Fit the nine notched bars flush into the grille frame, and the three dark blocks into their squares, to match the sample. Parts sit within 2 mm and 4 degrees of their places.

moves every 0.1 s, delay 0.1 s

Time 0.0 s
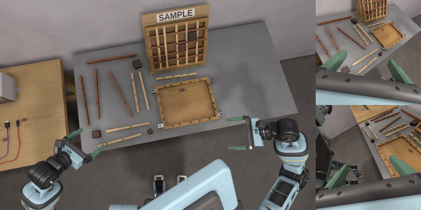C577 R570710267418558499500503600110e650730220 L426702262547566559582493443110e380717175

hold
R500496500 L500496499
R500486499501500500500e500486498 L500487499501500500500e501495503
R500477498502500500500e500475494 L500477498502500500500e502487504
R501472498e499469493 L501471498e501478502
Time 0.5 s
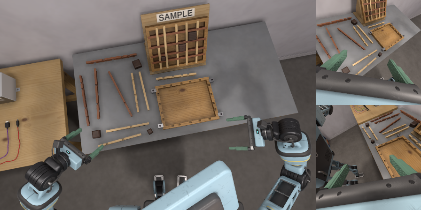C577 R570704266418558500500501600110e650724220 L426695261547565560582494443110e380714176

R500474499500500500500e498471494 L501473499500500500500e500475500
R500477500e497473493 L500477500e500475498
R500483501e497475491 L500483501e500476495
R500491502499500500500e496479489 L500491502499500500500e501479493
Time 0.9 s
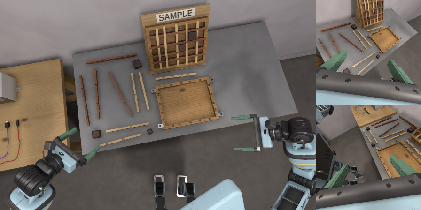C577 R570693266418558500500501600110e649711217 L426685261547565561582495443110e380702175

R500501503498500500500e497489492 L500501503498500500500e501488496
R500505502 L500505503498500500500e501497500
hold
R500497500
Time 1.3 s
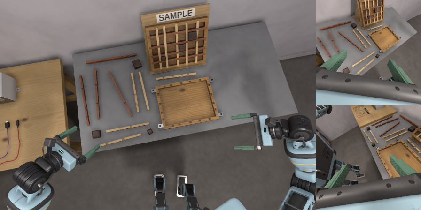C577 R570694267418558498500503600110e648709214 L426686262547566559582493443110e381700174

hold
R500498499500500500500
B506500496
B517499487
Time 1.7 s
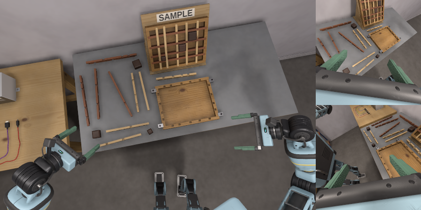C577 R571694266418558499500503600110e649708215 L426685262547566559582493443110e381699175

B530498478
B542497470
B552496463
B558496458
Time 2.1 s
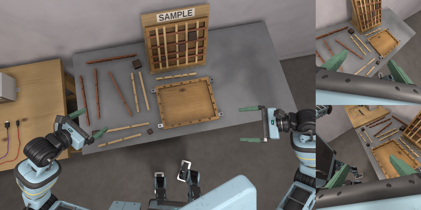C577 R581694280419558506509503600110e655708221 L438685288552566555576493436110e385700205

B561496456
B562495455
B559495457
B554496460
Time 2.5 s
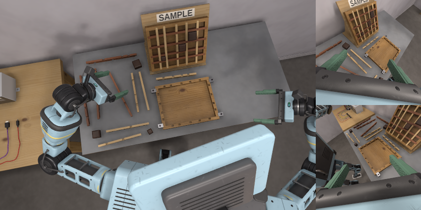C577 R600694299420558517523503597110e665708229 L459686327559566547567493426110e395699251

B546496466
B536497474
B524499482
B511500491
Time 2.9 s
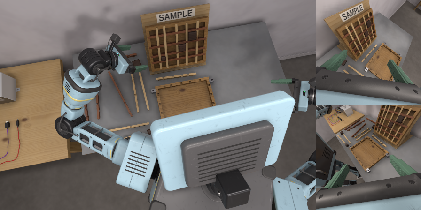C577 R614694309422558524531503595110e672708234 L476686349562566541560493421110e405699278

hold
hold
hold
hold
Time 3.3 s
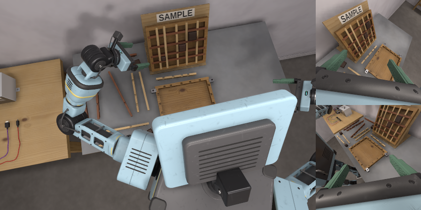C577 R614694307422558524531503595110e672708234 L475685348563566542560493420110e405699279

hold
hold
hold
hold
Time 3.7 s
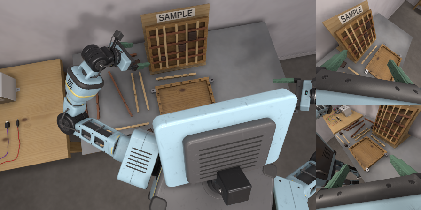C577 R614694308422558524531503595110e672708234 L476685349563566542560493420110e405699279

L500501500
L501503500
L503505500499500501500
L504508500498501501500e502501503
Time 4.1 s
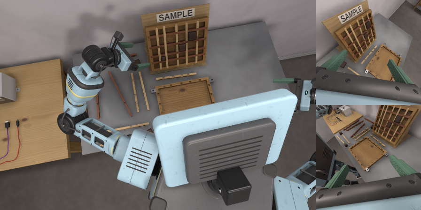C577 R614694308422558524531503595110e672708234 L476687349562567541560493420110e405700279

R500500500 L505511499497501501500e504505505
L507515499496501502500e504506505
L510518499496502502500e504506505
L512519498496502502500e505506506
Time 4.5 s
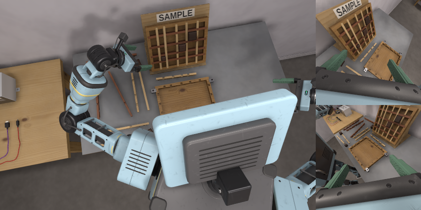C577 R614694308422558524531503595110e672708234 L479693348562570536559490420110e407702281

L513522496495503503500e506507507
L514523495495503504500e507508508
L517525495494504504500e508508510
L519526493494504505500e509508511
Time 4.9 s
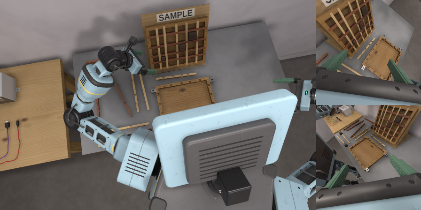C577 R614694308422558524531503595110e672708234 L486704346559576527555486418110e410705285

L520527492495505505500e510508511
L521527490495506506500e511507512
L522527488494506507500e512507514
L522526487495506507500e512506514
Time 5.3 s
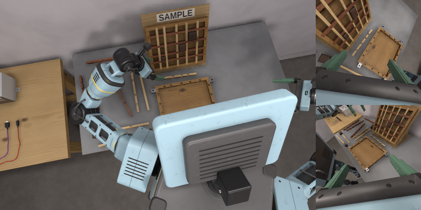C577 R614694308422558524531503595110e672708234 L495716342554583516550484415110e415709291

L522526486496507507500e513505514
L522525485496507508500e514503515
L521524483497508509500e515502515
L519523483498508509500e515501515
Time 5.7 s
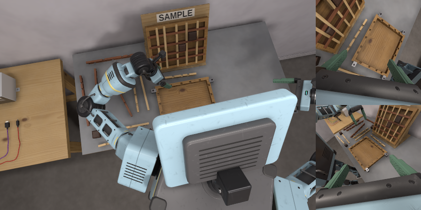C577 R614694308422558524531503595110e672708234 L505727336544590505542484411110e421710297

L518522483498508509500e514500515
L516521483499508509500e515499515
L513519484500508510500e514497514
L510517484500507510500e514496514
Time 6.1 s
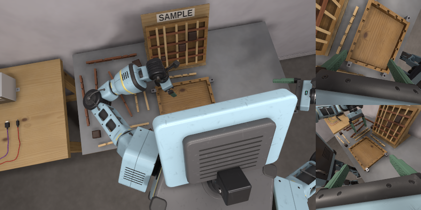C577 R614694308422558524531503595110e672708234 L512737328531595498533488406110e428710304

L508516485500507509500e513495513
L507516487501507509500e513495512
L505513489502507509500e513494511
L502511490502506508500e511494510
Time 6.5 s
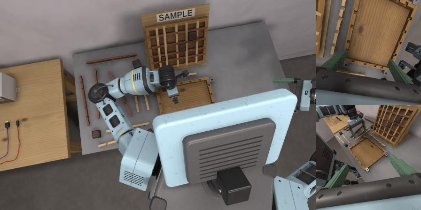C577 R614694308422558524531503595110e672708234 L515744322517599497524493403110e433708310

L501511490501505508500e510495509
L500509492501505507500e509495508
L500507494502504506500e508494506
L499507495502503505500e506495505
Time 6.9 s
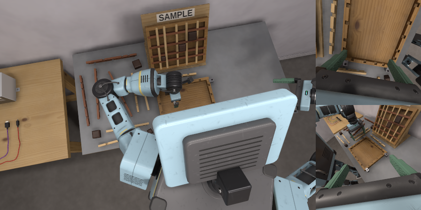C577 R614694308422558524531503595110e672708234 L516748319505600498518497402110e437705313

L499504497502503504500e505496504
L499504497501502503500e504497504
L499502498500501502500
hold
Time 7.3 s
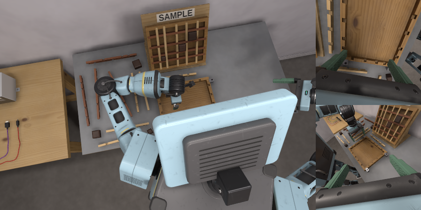C577 R614694308422558524531503595110e672709234 L515750317501600500515500401110e439704315

L500500500
hold
hold
hold
R508500505500501500500 L503500506500501501460
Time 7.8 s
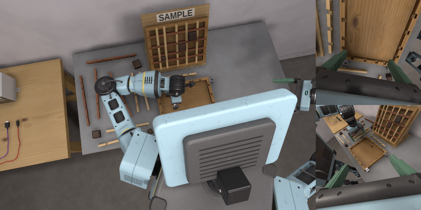C577 R614694308422558524531503595110e672708234 L515750317500600500515500401110e439704315

R518501510 L507500514500501501460
R533501517500502500500 L513500525500500500460
R545500522500504500500 L518500535500500500460
R553500522500505500500 L521500541501500500460
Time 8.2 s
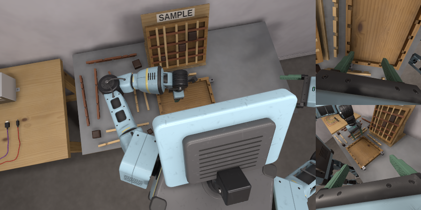C577 R627694315423558527535503594110e672706236 L520750328500600499514500401060e445704318

R553500520500505500500 L522500542501500500467
R546500515500504500500 L522500542
R538500510500503500500 L522500543
R526501506 L522505542
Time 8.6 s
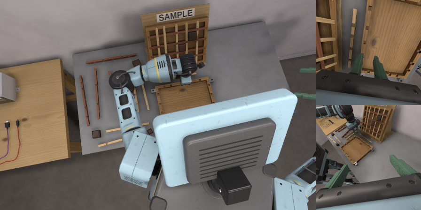C577 R648694322424557531540504592110e672701240 L530750347500600500514500401027e458703323

R516501503500501499500 L521512540
R507500502 L517524532
L512532523
L506534512
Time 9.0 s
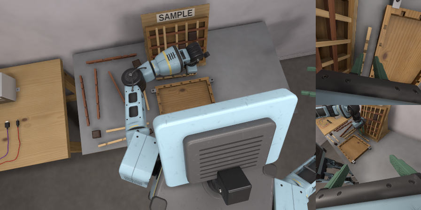C577 R652694323425558531540503591110e671699241 L537760361499600500514500401027e470706324

L502530504
L500522501
L500513500
L500506500
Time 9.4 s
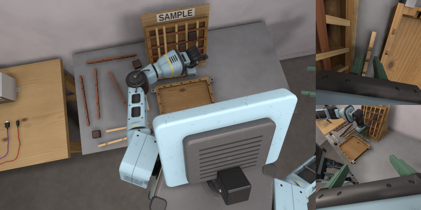C577 R652694323425558531541503591110e672699241 L537769362500600500514500401027e472710323

hold
hold
hold
L497503499
L496507499499499499500
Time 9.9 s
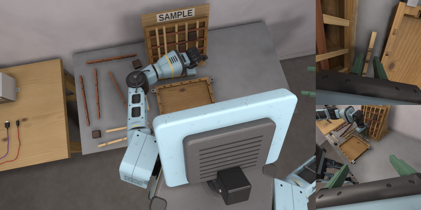C577 R652694323425558531541503591110e672699241 L537770362500600500514501401027e471710323

L496512499
R500500500 L498514499
L499514499
L500513500
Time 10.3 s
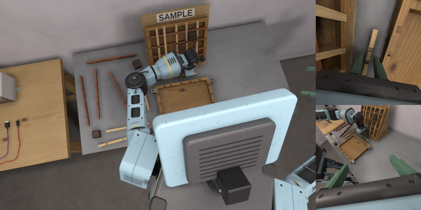C577 R652694323425558531541503591110e672699241 L536775362500600500515499401027e470713322

L500510500
L501505500
L500502500
hold
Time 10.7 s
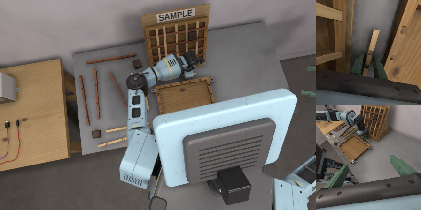C577 R652694323425558531541503591110e672699241 L536779362500600500515500401027e471714322

hold
hold
L500500500500499500473
hold
hold
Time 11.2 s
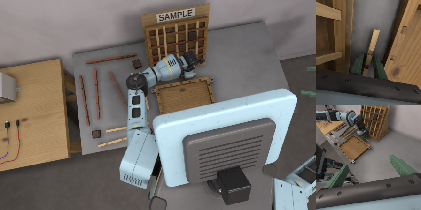C577 R652694323425558531541503591110e672699241 L536779361500600500516500401014e471714322

hold
L500495500
L500487500
L500475498500502500500
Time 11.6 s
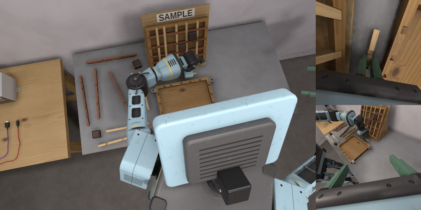C577 R652694323425558531541503591110e672699241 L535778361500600500516500401011e470713322

L500462492500506500500
L500461484501513501500
L500470474502520502500
L500481468502524502500
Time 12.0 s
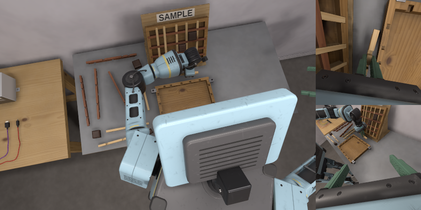C577 R652694323425558531541503591110e672699241 L536762356500600501501501400011e466707324

L500488467502525502500
L501494467502526502500
L501498468502525502500
L501500468502525501500
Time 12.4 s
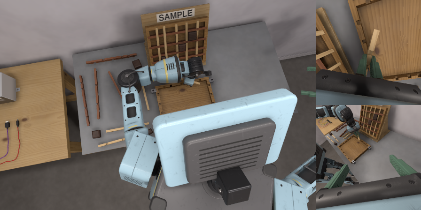C577 R652694323425558531541503591110e672699241 L536758342499600506463505407011e462705323

L501500467502525500500
L501500467502525500500
L502501467503525500500
L502502467503525500500
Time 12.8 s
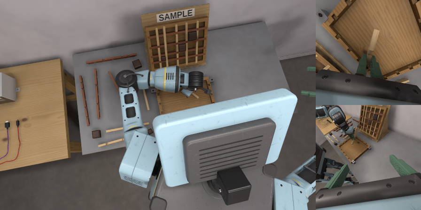C577 R652694323425558531541503591110e672699241 L537758327501599510431508429011e460706323

L502503467503526500500
L502505468502525499500
L502508468502524499500
L501513471502521499500
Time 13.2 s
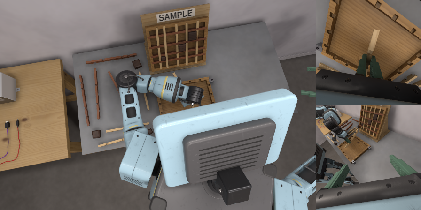C577 R652694323425558531541503591110e672699241 L538760313507599513409512461011e460707322

L501518478501517499500
L501518487500511499500
L501515495
L500510499
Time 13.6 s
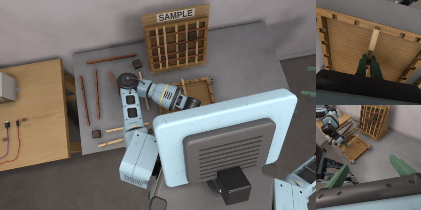C577 R652694323425558531541503591110e672699241 L539767304511599513403513482011e460711321

L500504500
hold
L500500500
hold
L500502500
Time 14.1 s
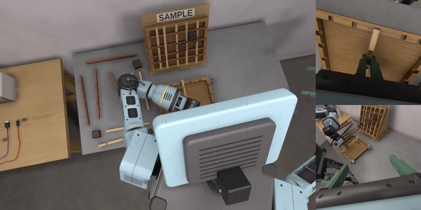C577 R652694323425558531541503591110e672699241 L539769304511599513403513482011e460712320

L501505500500500499500
L502506500
L501506500
L500505499
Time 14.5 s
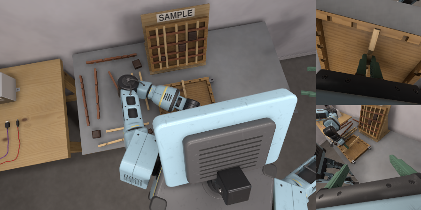C577 R652694323425558531541503591110e672699241 L539771304512598513403514482011e460713320

L500503498499500500500
L500502498497500499500
L500503499495500499500
L500504499494500499500
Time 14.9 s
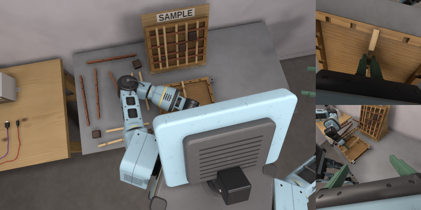C577 R652694323425558531541503591110e672699241 L539772304513599509403514481011e459714319

L500505499494500499500
L500506499496500499500
L499506499
L499504499
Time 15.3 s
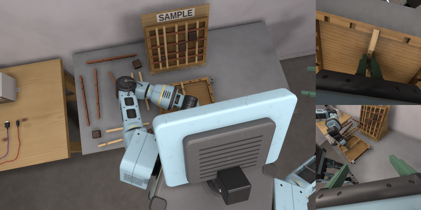C577 R652694323425558531541503591110e672699241 L539775304514599503403514480011e457715318

L498502499
L497502499500501502500
L497502499499501504500
L498502499499500506500
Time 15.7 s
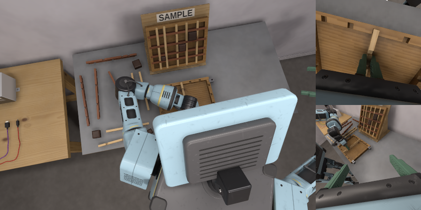C577 R652694323425558531541503591110e672699241 L539775304512599502403512481011e457715319

L498504499499500508500
L498505499498500508500
L499505499499500506500
L499504499500500504500
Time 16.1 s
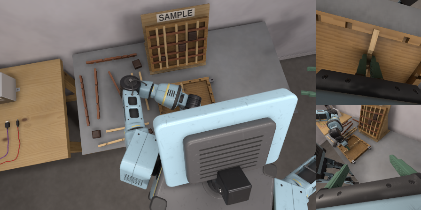C577 R652694323425558531541503591110e672699241 L539777304502600500402502480011e463715320

hold
hold
hold
L499501499500500500516
hold
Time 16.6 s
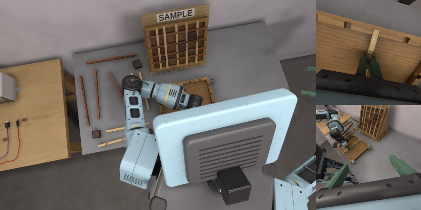C577 R652694323425558531541503591110e672699241 L538777304501600500402501480013e464715320

hold
hold
L500495501
L500487501e501490504
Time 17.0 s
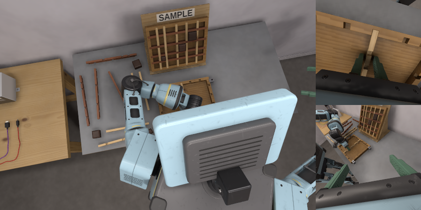C577 R652694323425558531541503591110e672699241 L538777303501600500402501480027e463715320

L492478501
L478470502
L463471503
L451479505499499500500
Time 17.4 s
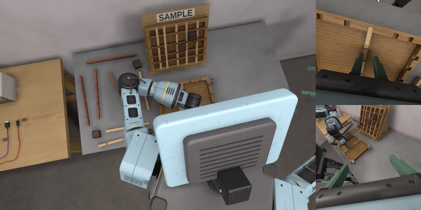C577 R652694323425558531541503591110e672699241 L532767304501600500402501480027e454707320

L445487505
L444492505
L443495505500499501500
L442496505
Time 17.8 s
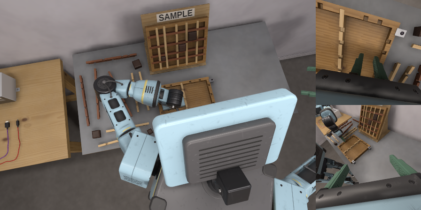C577 R652694323425558531541503591110e672699241 L508761306501600500402501479027e428699308

L442497506
L443499506
L443500505
L443500505
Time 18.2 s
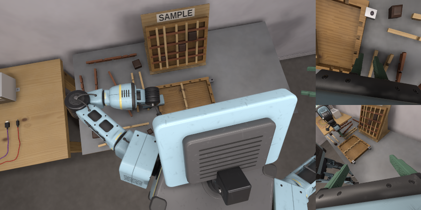C577 R652694323425558531541503591110e672699241 L482760308501600500402501479027e407689286

L443500506499499500500
L443500506
L442500506e486482454
L443501505500499501500
